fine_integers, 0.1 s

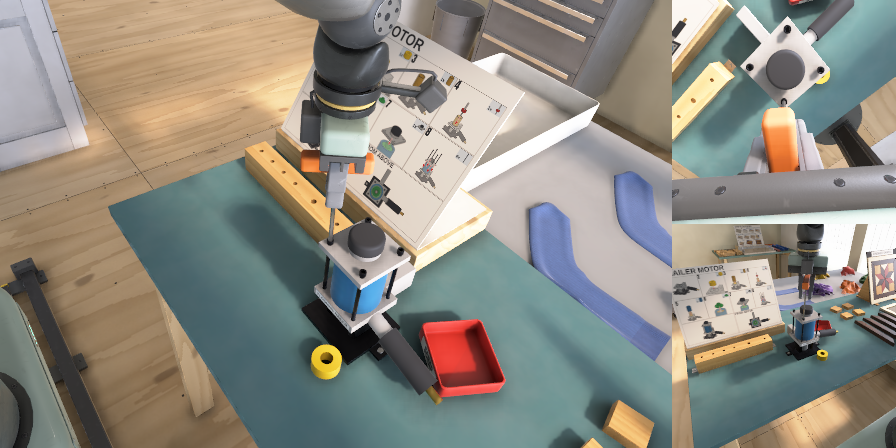R 499 -20 1091, 0 0 -100, -61 -79 0, 19. Camera 200 -342 1474, 49 51 -71, 78 -62 9
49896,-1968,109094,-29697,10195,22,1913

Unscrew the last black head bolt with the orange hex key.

49911,-2108,108994,-31318,2299,28,0
